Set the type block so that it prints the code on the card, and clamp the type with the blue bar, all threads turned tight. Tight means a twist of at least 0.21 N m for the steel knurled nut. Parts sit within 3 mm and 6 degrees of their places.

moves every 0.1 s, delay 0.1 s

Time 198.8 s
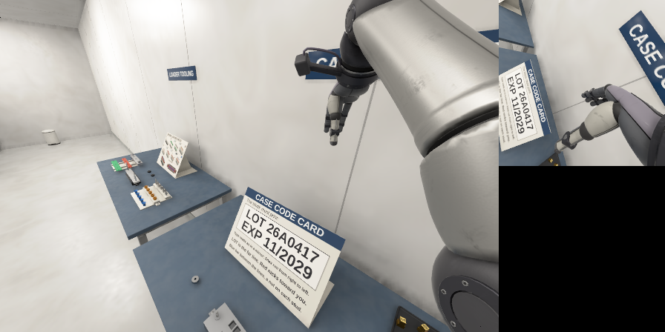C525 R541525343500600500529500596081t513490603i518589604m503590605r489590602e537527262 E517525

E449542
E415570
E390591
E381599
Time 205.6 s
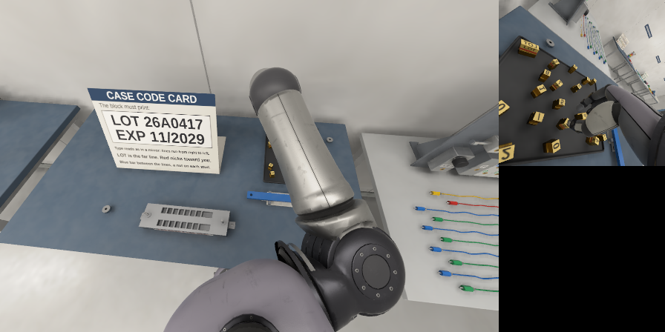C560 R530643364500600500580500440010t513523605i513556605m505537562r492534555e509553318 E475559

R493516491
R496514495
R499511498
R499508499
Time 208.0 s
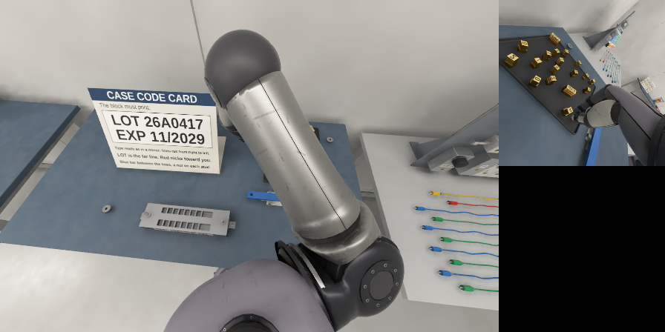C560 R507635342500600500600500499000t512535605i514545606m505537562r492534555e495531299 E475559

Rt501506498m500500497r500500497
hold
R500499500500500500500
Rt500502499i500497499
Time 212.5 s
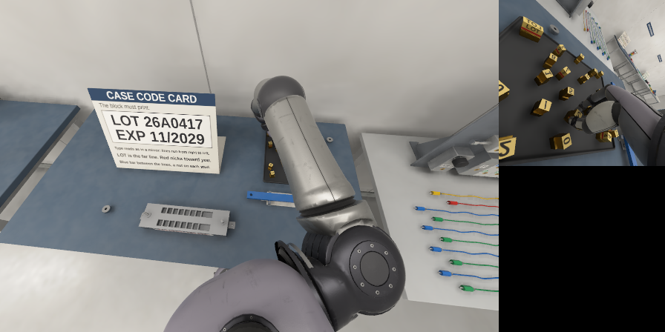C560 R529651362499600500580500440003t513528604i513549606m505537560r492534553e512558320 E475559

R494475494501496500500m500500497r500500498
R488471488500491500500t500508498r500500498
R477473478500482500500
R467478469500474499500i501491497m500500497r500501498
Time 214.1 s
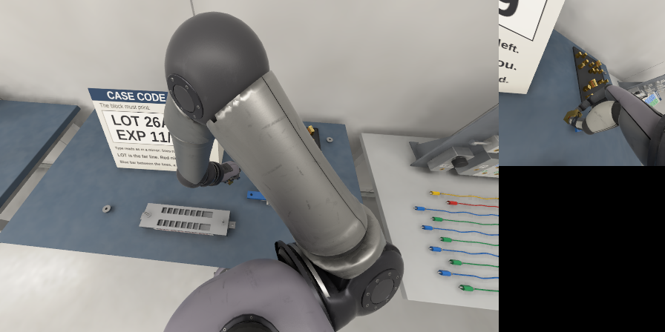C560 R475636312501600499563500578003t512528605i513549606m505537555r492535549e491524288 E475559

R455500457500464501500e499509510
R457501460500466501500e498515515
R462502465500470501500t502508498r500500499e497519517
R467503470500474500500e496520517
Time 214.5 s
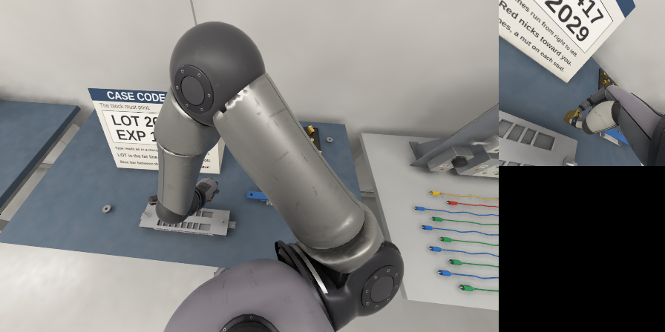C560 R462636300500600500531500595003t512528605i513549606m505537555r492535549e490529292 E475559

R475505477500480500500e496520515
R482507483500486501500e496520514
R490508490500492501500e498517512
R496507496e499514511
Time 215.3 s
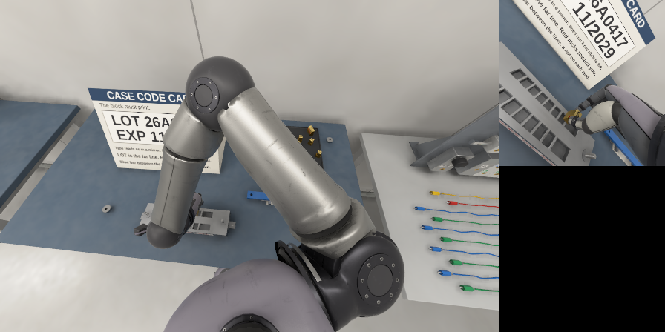C560 R454641293500600500510500599003t513527605i513548606m505537555r492535548e489539300 E475559

hold
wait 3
R501500500
hold
hold
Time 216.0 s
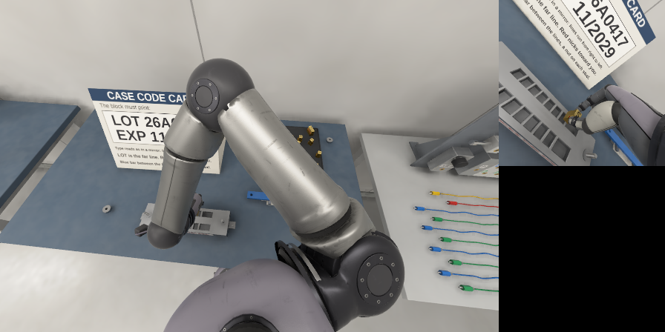C560 R454641293500600500510500599003t513527605i513548606m505537555r492535548e489540300 E475559

R500500500
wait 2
R500500501e501504502
R500501501502499499500e501507505
R500503501e501510507
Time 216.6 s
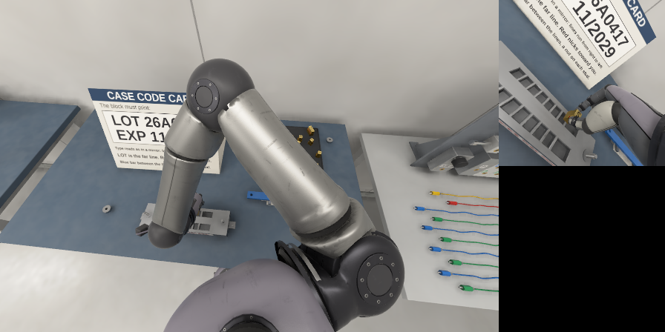C560 R455641293500600500510500599003t513527605i513548606m505537555r492535548e489541301 E475559

R500505500e500512507
R500507500e501513508
R500508500e501513508
R500508500e501513507
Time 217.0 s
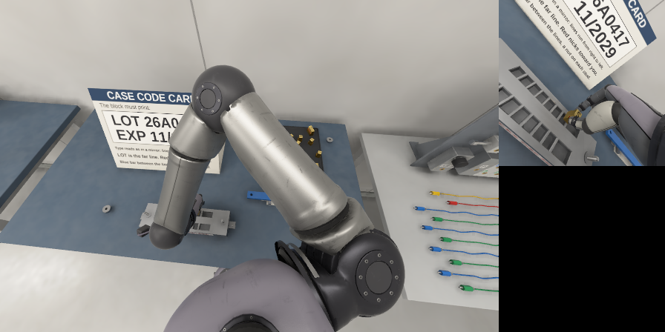C560 R455643293501600501509498600003t513527605i513548606m505537555r492535548e489545303 E475559

R500507499e501513507
R500507499
R500507499
R500508500e499510503
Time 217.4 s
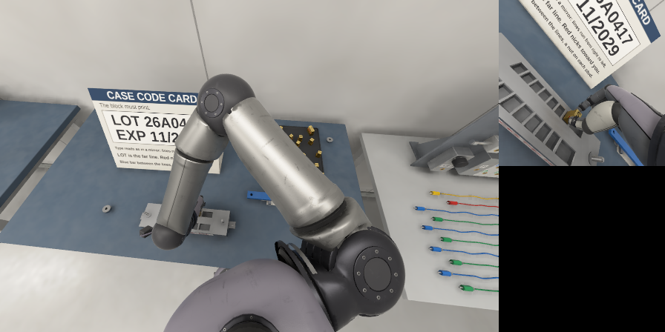C560 R455646293501600502509498600003t513527605i513548606m505537555r492535548e489549305 E475559

R500508499e500512504
R500506499
hold
hold
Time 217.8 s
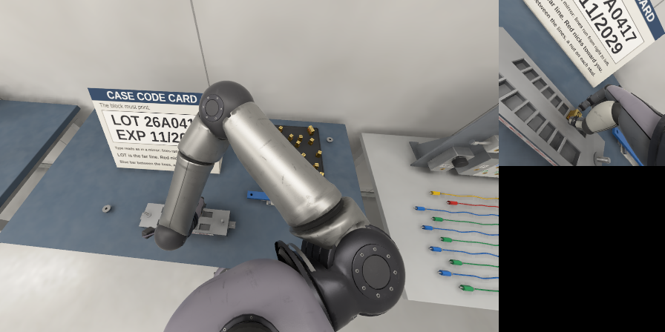C560 R455648293501600501509498600003t513527605i513548606m505537555r492535548e489552306 E475559

hold
R500500500t500504499i500496499
Rt500499500i500499500
Rt500498500i500501500
Rt500497500i500503500
Rt500497500i499504500
Rt500495500i499507500m500500502r500499502
Rt500498500m500498503r500499504
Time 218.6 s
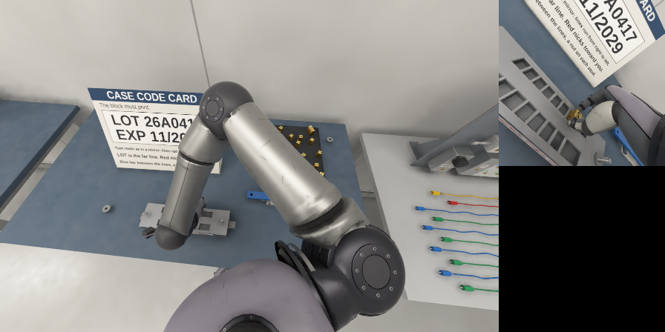C560 R455648293501600501509498600010t513523605i513553606m505537555r492535549e489552306 E475559

Ri500503499m500498504r500499505
Rm500499503r500500504
Rt500501500r500500503
R500499499m500500502r500500502
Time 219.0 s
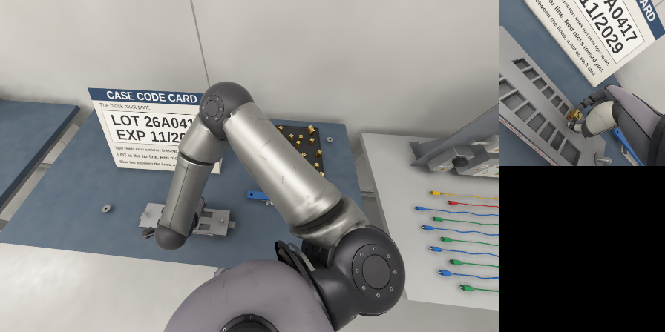C560 R455648293501600501509498600011t513522605i513556605m505535559r492534554e489552306 E475559

R500498499m500500502
R500493500
R500485500m500501501
R507479505500502500500m500501501
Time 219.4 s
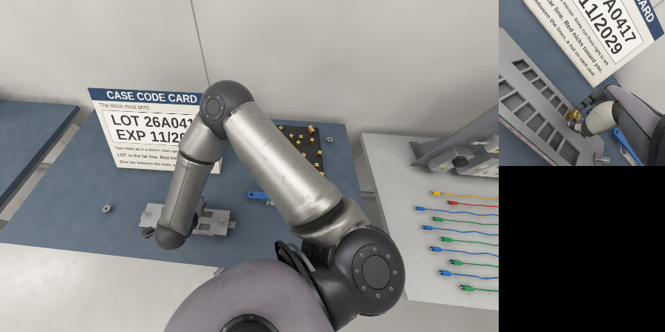C560 R455645293501600501509498600011t513523605i513556605m505536561r492534555e490550306 E475559

R520478513500504500500
R534482524500507500500m500501501e536481516
R545487533499509500500e546483519
R552492538499510500500e552485519
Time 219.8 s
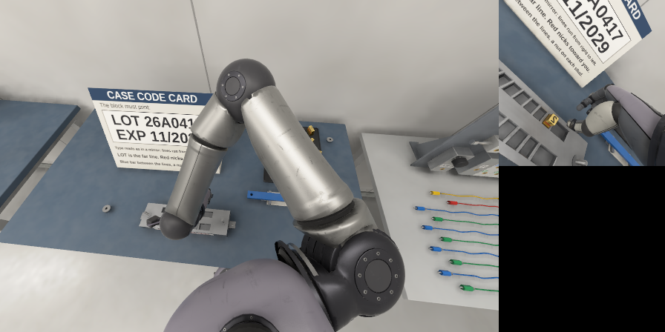C560 R465640301501600501516499599011t513523605i513556605m505536562r492534555e501543311 E475559

R555495540500511500500e555486516
R555497540500511500500e556488512
R555498540500511500500e556490508
R555500539500511500500e556492504
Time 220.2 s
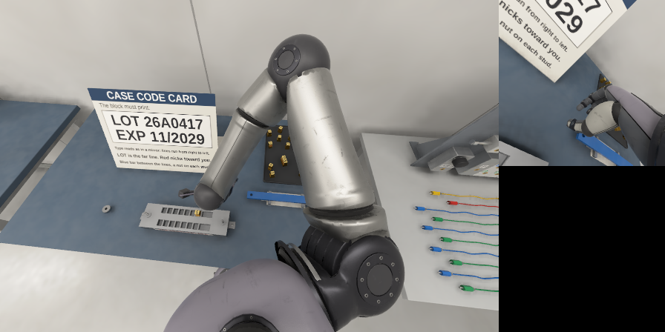C560 R486639317500600500531500595011t513523605i513556605m505537562r492534555e521539316 E475559

R555501539500511500500e556495501
R554503539500511500500e554498498
R553505539500511500500e550501496
R549507536500510499500e543503495
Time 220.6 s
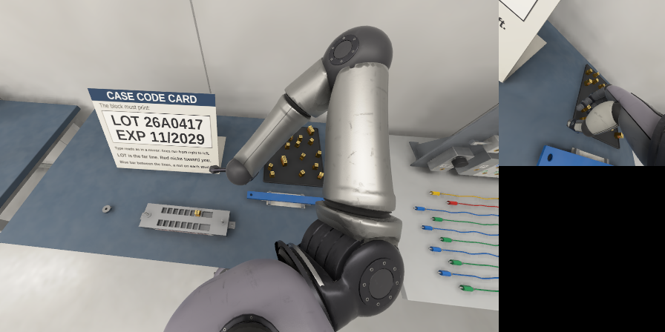C560 R503640330499600500542500591011t513523605i513556605m505537562r492534555e540538315 E475559

R544508532500509499500
R535510525500507499500
R526512518500506500500
R516513511
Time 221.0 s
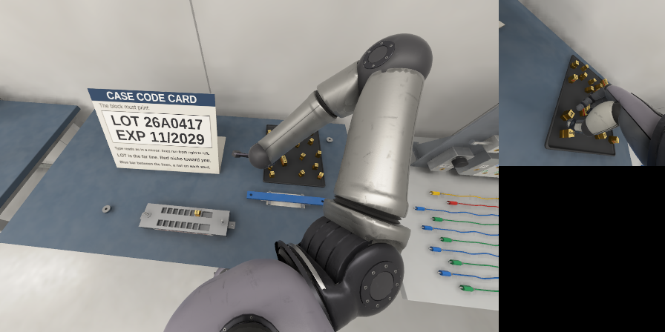C560 R517643340500600499550501586011t513523605i513556605m505537562r492534555e550540314 E475559

R507511505
R502507502
hold
R499500499
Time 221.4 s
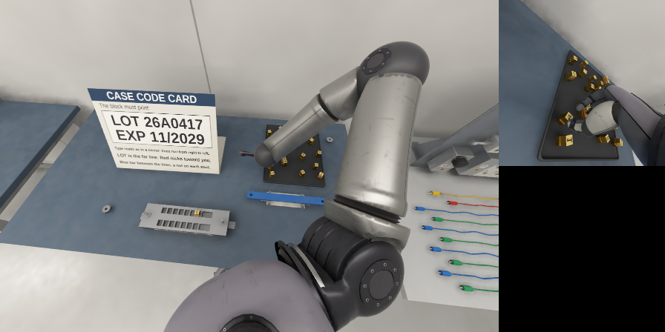C560 R519647341500600499552501586011t513523605i513556605m505537562r492534555e551542315 E475559

hold
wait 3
R498499499
hold
hold
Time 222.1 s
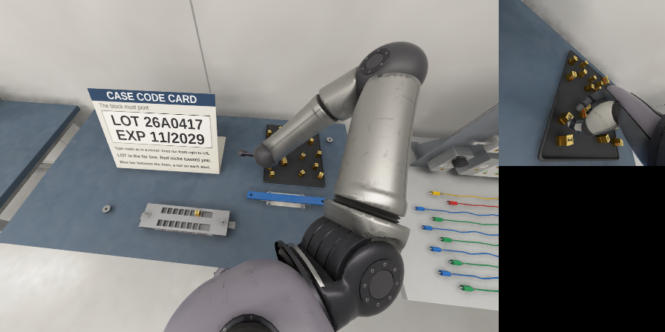C560 R519647341500600499551501586011t513523605i513556605m505537562r492534555e551542315 E475559

hold
R499503499501501500500
R498508499
R498511499
R499511499
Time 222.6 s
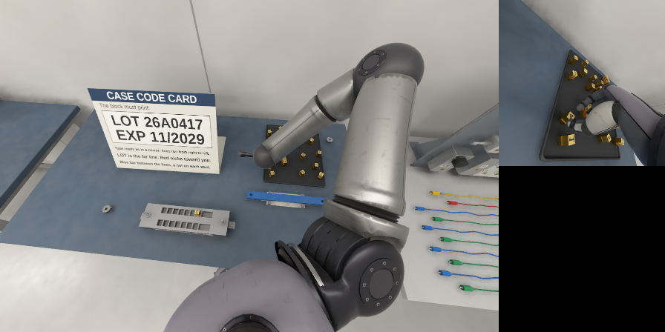C560 R518648341500600500552500585011t513523605i513556605m505537562r492534555e549544316 E475559

R499509499
R499507499t500505500i500496500
R499504499t500506500
Rt500506500i500495500
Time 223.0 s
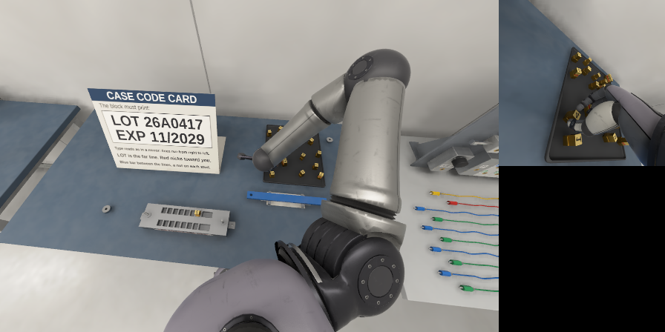C560 R518652341500600500552500585008t513525605i513554605m505537562r492534555e548546317 E475559

R500501499t500506500i501495500
Rt500506499i501495500
Rt500503499i500498500
R500498500t500507498i500494498m500500499r500500499
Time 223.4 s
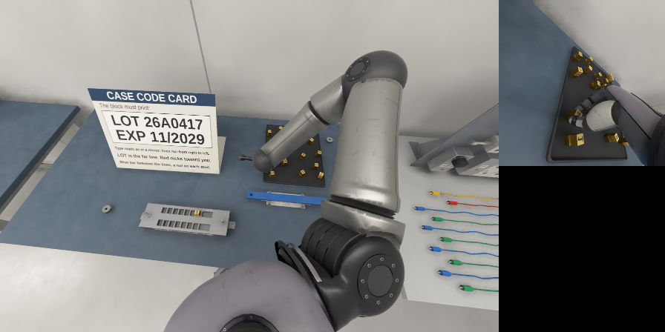C560 R518652341500600500552500585003t513529605i513551606m505537562r492534555e548546318 E475559

R500491500i501494497m500500497r500500497
R499483499500499499500t500509497i501492497
R494476496500494499500m500500497
R488473493500488500500i501493498m500500497r500500498
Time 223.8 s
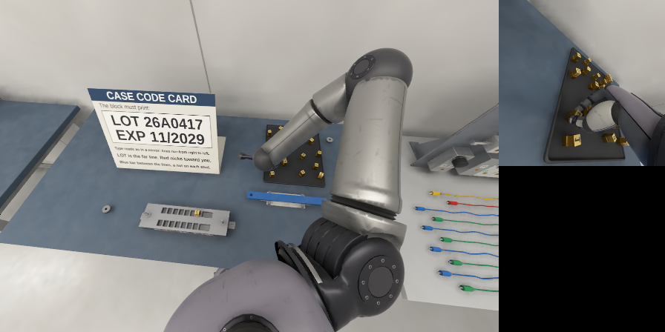C560 R518648341500600500550500586002t512530605i513551605m506537559r492534552e549543315 E475559

R480476489500477500500t501508498r500500498
R474482485500468500500
R468487481501461500500m500500498r500501498
R464490480501458500500
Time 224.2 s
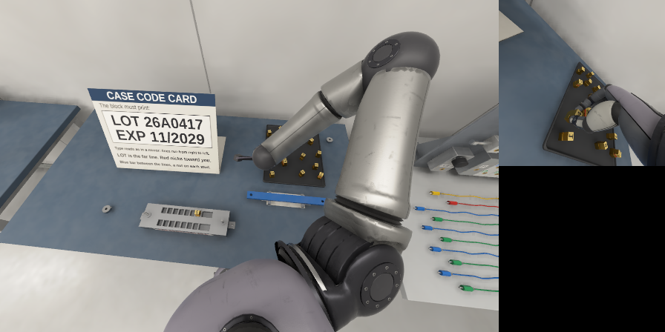C560 R510641336500600500518500598002t512530605i513551605m506537557r492534550e550537312 E475559

R463491479500456500500
R463492479500455500500
R463494479500455500500
R463495479500455500500e506502499
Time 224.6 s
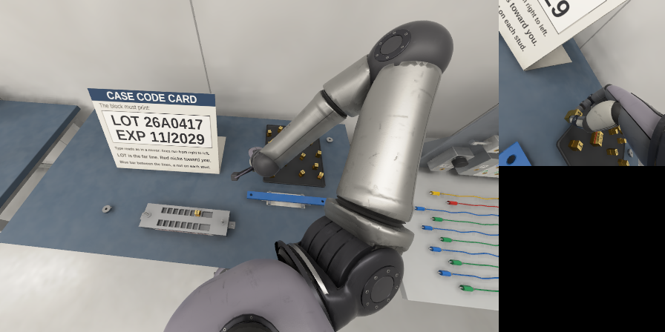C560 R498638330500600501471499596002t512530605i513551605m506537556r492535549e550534311 E475559

R463495479499455500500e512509501
R463496479499455501500e513513503
R463496480500455501500e506512505
R463496480500456501500e495509507
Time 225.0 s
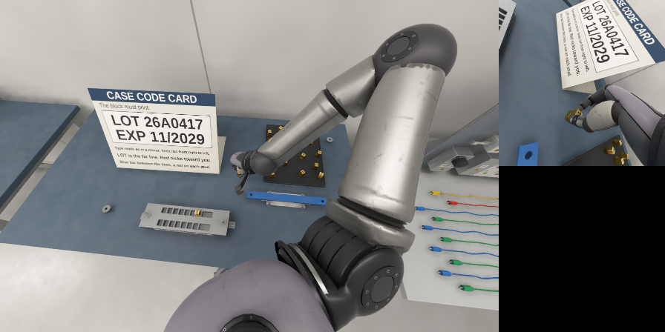C560 R484637322500600500420500560002t512530605i513551605m506537556r492535549e552537312 E475559

R462496480500456501500e484503507
R462497479499455500500e471497507
R462498479499455500500
R462497479499455501500
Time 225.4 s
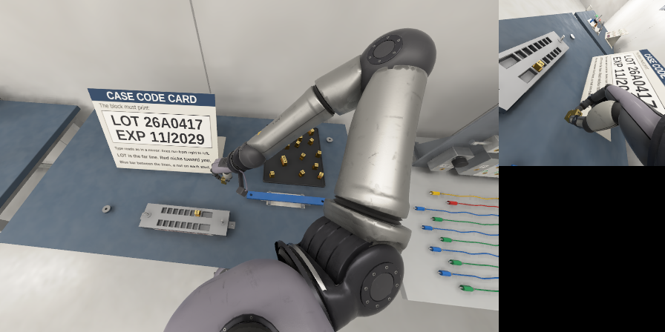C560 R473636315501600500401501517002t512530605i513551605m506537556r492535549e543536314 E475559

R462497480500456501500e433483492
R463498479500456501500e426485486
R462498479500456501500
R462499479500455501500e427498477
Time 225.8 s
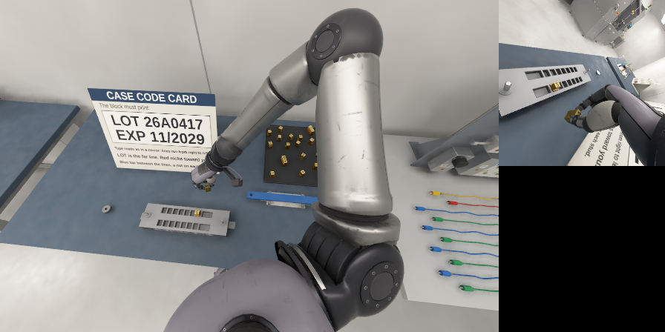C560 R460635309500600500407500462002t512530605i513551605m506537556r492535549e518530310 E475559

R463500479499455500500e429505473
R464501478499456500500
R465501479500458500500
R467502480500460500500
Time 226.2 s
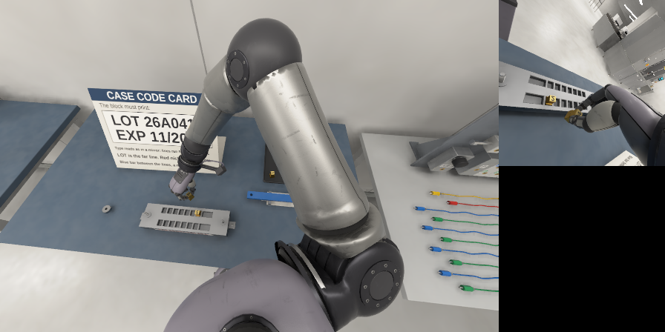C560 R445636301500600500446500416002t512530605i513551605m506537556r492535549e495534301 E475559

R471502483500465500500t502508498m500500499
R476503485500471500500
R482504489500478500500
R487506492500484500500e489518499
